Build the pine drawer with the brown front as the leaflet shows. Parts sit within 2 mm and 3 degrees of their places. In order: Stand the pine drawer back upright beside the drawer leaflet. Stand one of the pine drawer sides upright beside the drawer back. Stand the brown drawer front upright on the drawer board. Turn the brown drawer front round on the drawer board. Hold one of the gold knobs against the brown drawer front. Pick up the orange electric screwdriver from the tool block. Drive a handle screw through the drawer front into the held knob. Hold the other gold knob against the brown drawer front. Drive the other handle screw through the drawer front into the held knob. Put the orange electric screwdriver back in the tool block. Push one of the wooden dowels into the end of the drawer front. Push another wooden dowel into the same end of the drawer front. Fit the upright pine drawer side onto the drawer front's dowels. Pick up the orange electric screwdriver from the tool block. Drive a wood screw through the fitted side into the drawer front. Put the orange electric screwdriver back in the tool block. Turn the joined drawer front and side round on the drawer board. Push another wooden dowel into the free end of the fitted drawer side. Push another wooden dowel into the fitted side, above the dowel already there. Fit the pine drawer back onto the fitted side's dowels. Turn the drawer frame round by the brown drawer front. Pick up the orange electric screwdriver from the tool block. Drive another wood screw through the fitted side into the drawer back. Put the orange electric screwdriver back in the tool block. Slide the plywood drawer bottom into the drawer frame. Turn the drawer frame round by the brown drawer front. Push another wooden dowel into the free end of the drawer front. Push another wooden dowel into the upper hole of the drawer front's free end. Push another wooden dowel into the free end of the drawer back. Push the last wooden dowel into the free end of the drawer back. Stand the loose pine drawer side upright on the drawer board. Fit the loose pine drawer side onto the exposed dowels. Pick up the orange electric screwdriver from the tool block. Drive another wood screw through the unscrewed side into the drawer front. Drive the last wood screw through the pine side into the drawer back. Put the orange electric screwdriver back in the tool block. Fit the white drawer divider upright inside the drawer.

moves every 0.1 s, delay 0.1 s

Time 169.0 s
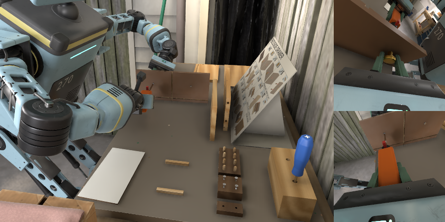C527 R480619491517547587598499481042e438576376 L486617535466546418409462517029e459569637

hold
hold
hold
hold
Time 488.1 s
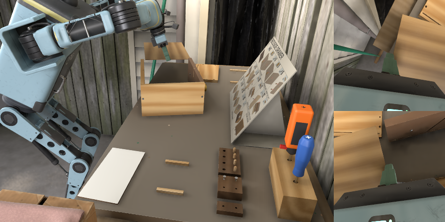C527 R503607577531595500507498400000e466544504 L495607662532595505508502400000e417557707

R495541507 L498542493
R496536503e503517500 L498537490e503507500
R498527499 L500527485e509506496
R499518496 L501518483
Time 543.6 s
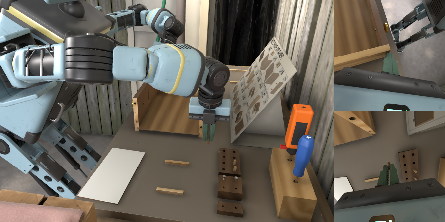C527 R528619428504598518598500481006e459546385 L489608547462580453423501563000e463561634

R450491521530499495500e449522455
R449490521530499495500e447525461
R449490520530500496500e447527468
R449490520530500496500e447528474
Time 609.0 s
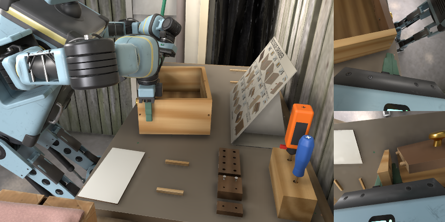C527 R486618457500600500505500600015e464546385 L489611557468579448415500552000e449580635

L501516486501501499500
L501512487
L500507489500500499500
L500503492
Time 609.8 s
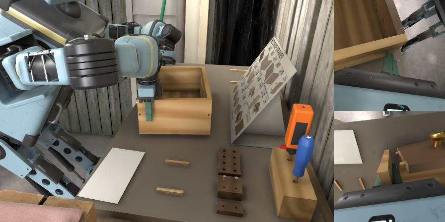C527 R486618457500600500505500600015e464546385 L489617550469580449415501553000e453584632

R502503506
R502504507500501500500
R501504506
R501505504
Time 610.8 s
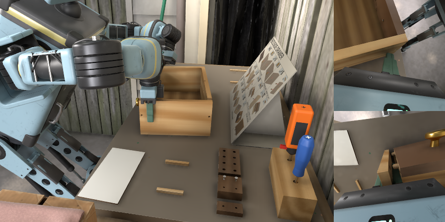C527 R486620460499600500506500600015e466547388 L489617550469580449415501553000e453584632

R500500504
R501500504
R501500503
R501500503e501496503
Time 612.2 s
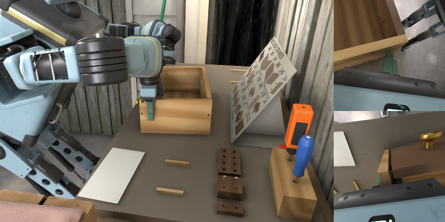C527 R486620462499600500506500600015e468546391 L489617550469580449415501553000e453584632

R500498514 L498500489
R500498516504498499500 L498500487496500500500
R500498517 L498499485495500500500
L498499484
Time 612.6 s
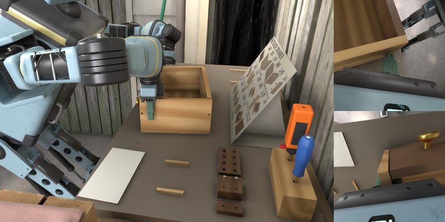C527 R487620463499600500507500600015e468546391 L489617549469580449415501553000e453584632

R500498516
hold
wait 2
R500498516504498499519
hold
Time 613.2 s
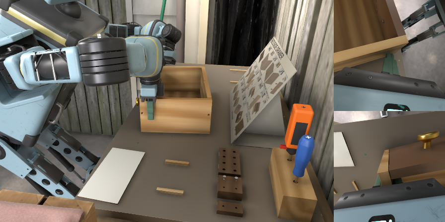C527 R487620463499600500507500600015e468546391 L489617549469580449415501553000e453584632

hold
L498500489
R500498507 L499500493498500500500
R500497502501499500500 L500501501500500500500
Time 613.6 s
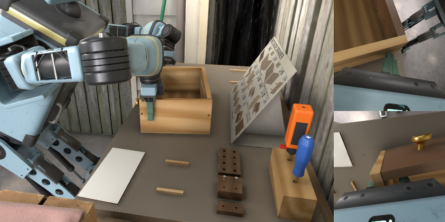C527 R487620465499600501506499600037e469546392 L489617548469580448415501553000e453584632

R507497498500500500500 L506501507501500500500
R519497495499500500500 L517501510
R531499493e502499504 L529501506
R539500495e505502507 L537500501
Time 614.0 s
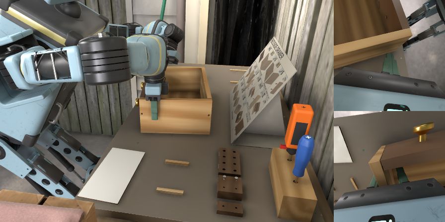C527 R492619463499600500506500600034e469546392 L494617551469580449415501553000e454584631

R543500497e507505509 L541499498
R543501497e509506513 L542499498
R543500498 L542500498
R543500498 L542499498
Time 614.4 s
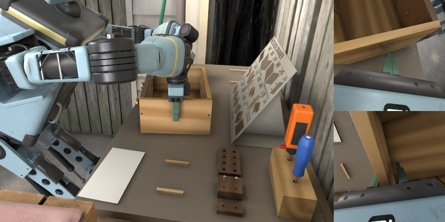C527 R510619462499600500506500600034e472548396 L511617551469580449415500553000e465586623

R541501498 L542499497
R538504498 L542500497
R528504498 L532500495
R513502499 L516500493
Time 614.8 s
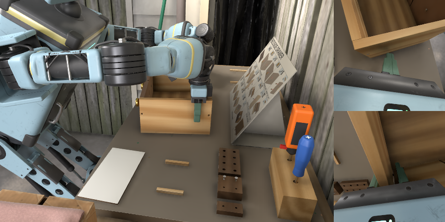C527 R527620461499600501506500600034e476552404 L529617549468580449415500553000e476586610

L505500494
hold
hold
L500500500
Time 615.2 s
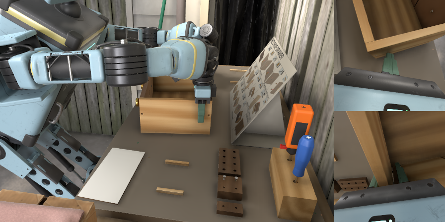C527 R529620461499600500506500600034e477553405 L532617547469580449415501553000e479585606

hold
R500500500499500500466
hold
R500500500500500500500
hold
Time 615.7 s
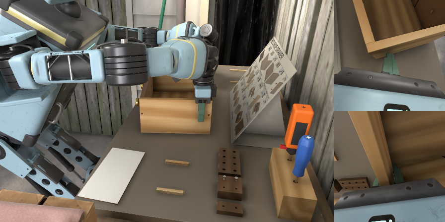C527 R529620460499600500506500600016e477553406 L532617548469580449415501553000e479585606

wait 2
R499500504 L500500498
R499500507500500500500e500496504 L500500496499500500500
R499500510501499500500 L500500494
R498499512 L500500492498500500500
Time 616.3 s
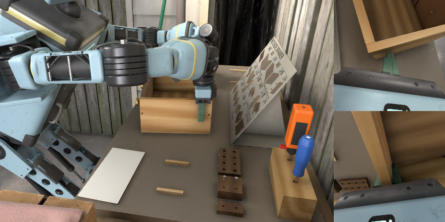C527 R529620460500600501506500600015e477552405 L532617547469580449415500553000e479585606

R498499515502499500500 L499500490497500499500
R498499517 L499499487
R498499519503499500500 L498499484496501500500e501500497
R497499522504499500500 L498499480
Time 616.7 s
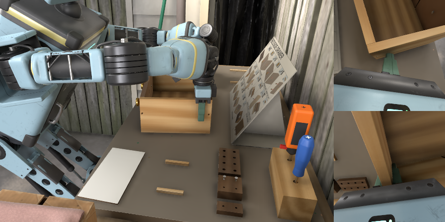C527 R529620461499600501505499600015e477552406 L532617547470580449415501552000e479586606

R497499523 L497499479
L497499479495501499500
hold
hold
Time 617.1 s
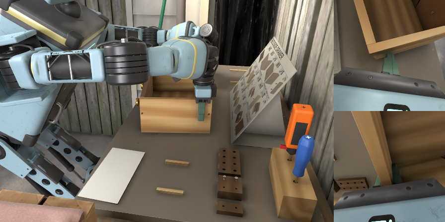C527 R529620461499600501505499600015e477552406 L532617547469580449415501552000e479585606

hold
R498499511502500500525 L498499489497501500500
R499497501500501500500 L499500499499500500500
R500483496498502500500 L499500509500499500500
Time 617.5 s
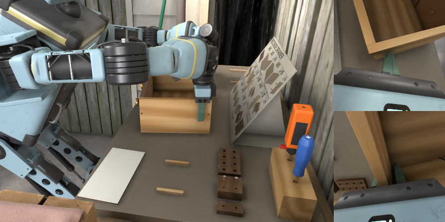C527 R529620462499600501504499600034e477552406 L532617547469580449415501553000e479584606

R500467495 L498497517
R500457498e494477499 L498487518499499500500
R500456496500501500500e494476500 L499480517
R502456488499503498500e491479494 L500485510
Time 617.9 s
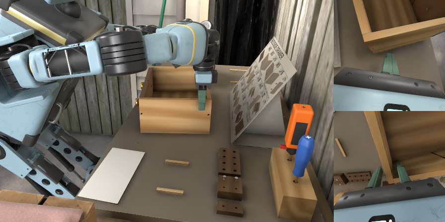C527 R529606460500600500506500600040e476546406 L531613553470580449414501552000e478584609

R504456477498504496500e488478489 L501494503
R505459469497506495500
R505461465497507494500 L500500500
R505468459497507494500
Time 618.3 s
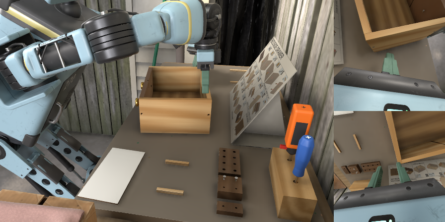C527 R530588450505600496513503599040e471537402 L531611555470580448414501552000e477582610

R506475453497506494500
R507485449497506494500e481495475
R507492448498506494500e481497475
R507496447498506494500
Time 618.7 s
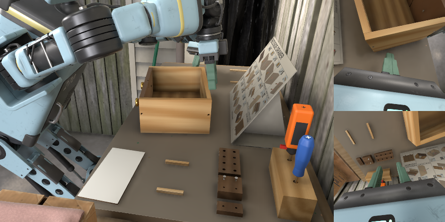C527 R533579430514599491523505597040e464533392 L531611555470580448414501552000e477582610

R507498447498505494500
R507499447498505495500
R507499447498505495500e485505482
R508498447498505494500e485503484
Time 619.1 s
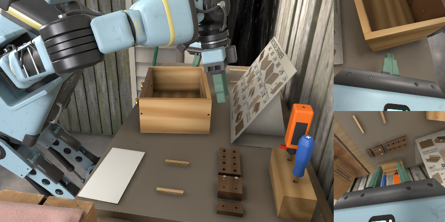C527 R536578407521597488531505595040e456535382 L531611555470580448414501552000e477582610

R507496447498506494500
R507494447498506494500
R507493447498506493500
R507490448498506492500e489501490
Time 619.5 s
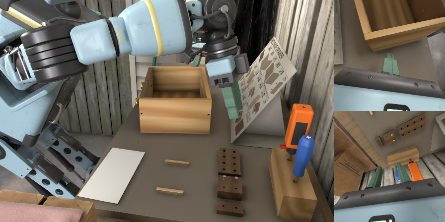C527 R539576384528594483539505592040e451538376 L531611555470580448414501552000e477582610

R507486449498507491500
R507482450498508491500
R507482454499508491500
R504488471499505494500
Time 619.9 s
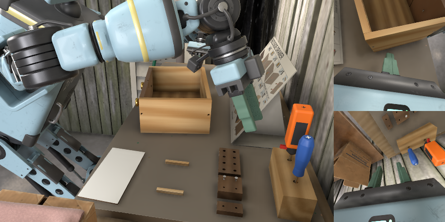C527 R541570362538590477549501587040e446538372 L531611555470580448414501552000e477582610

R501496490
R501499500
hold
B500500501
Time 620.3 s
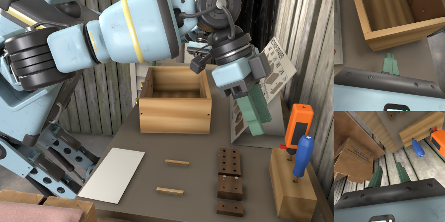C527 R542568357540588475552500585040e446539371 L531611555470580448414501552000e477582610

B499498510
B499495526
B498491544
B498488557
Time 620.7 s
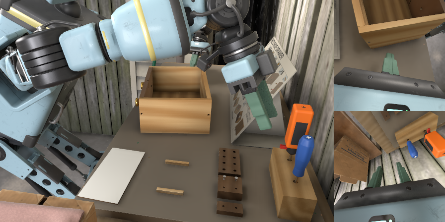C527 R549568364542588477548500588040e450539373 L528611561473580447412501547000e473582612

R500500500 B497486563
B497486562
B497488555
B498492542
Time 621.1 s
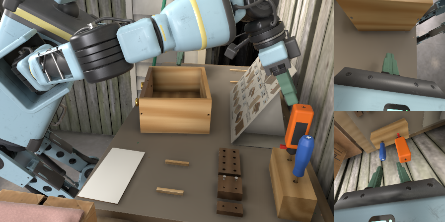C527 R570568390545588485531500595040e470539380 L513611580483580443405501530000e451582620

B499495524
hold
hold
hold
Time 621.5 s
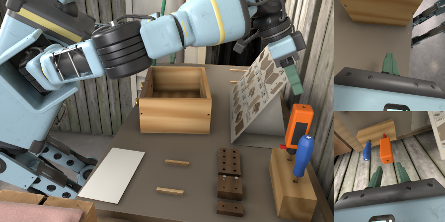C527 R576568399546588488525500597040e479539385 L507611585486580442403501524000e439582623

hold
hold
hold
hold
R499511500500500499528
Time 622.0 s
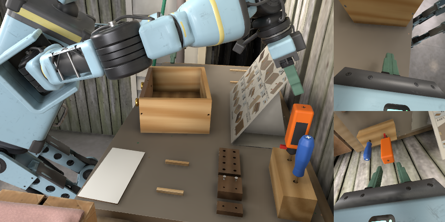C527 R575568399546588488525500597040e479539385 L507611585486580442403501525000e440582623

R499521500499500499500
R499517499
R500506500
hold
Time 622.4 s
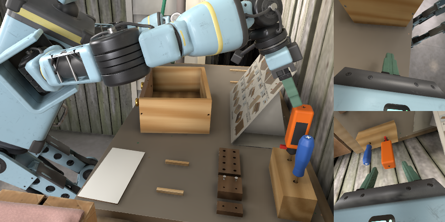C527 R575573399547588487525501597068e478541383 L508611585486580442403501525000e440582623

hold
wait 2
R503515498501499500500
R507529496501498500500
R512536494500498501500
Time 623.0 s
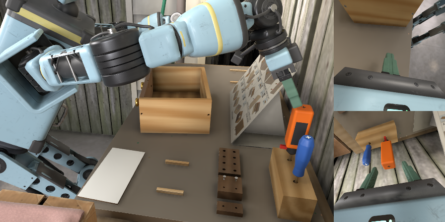C527 R575575399547588488524500597068e478542382 L507611585486580442403501525000e440582623

R515532496
R513524498e507507507
R509516499e504504505
R506513499e502504503
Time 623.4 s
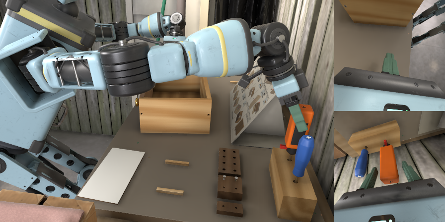C527 R581589397546588489523501597068e481548384 L508611585486580442403501525000e440582623

R506513498e502505503
R504507499
hold
hold
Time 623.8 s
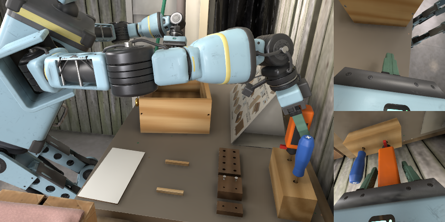C527 R583594396546588489523500597068e483549386 L508611585486580442403501525000e440582623

hold
R500500499501500500460
R500500499501500500460
R500500500500500500460
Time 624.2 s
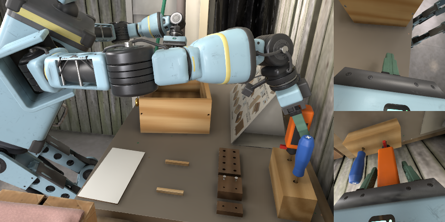C527 R583594397546588489523500597064e483549385 L507611585486580442403501525000e440582623

R500500500500500500460
R500500500500500500490
R500500500500500500490
R500498500500500500490
R500485500
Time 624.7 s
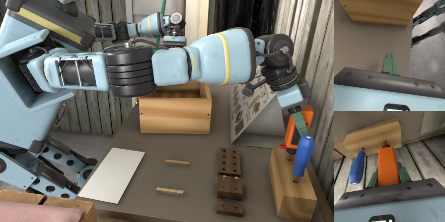C527 R583594396546588489523500597042e483549385 L507611585486580442403501525000e440582623

R500470500
R500462500
R499461500
R499462500
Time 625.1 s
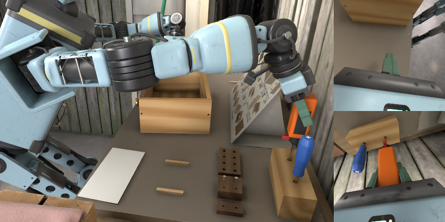C527 R583584396546588489523500597042e483546387 L508611585486580442403501525000e440582623

R500465500e501482511
R500479500e501487508
Re499496502
R500499500
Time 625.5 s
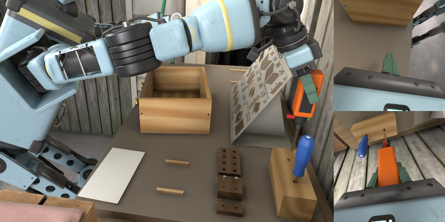C527 R583571396546588490523500597042e484540391 L507611585486580442403501525000e440582623

hold
R499495500 L498500498
R498476500 L490500489500498500500
R494461501500499501500 L482500479500495500500
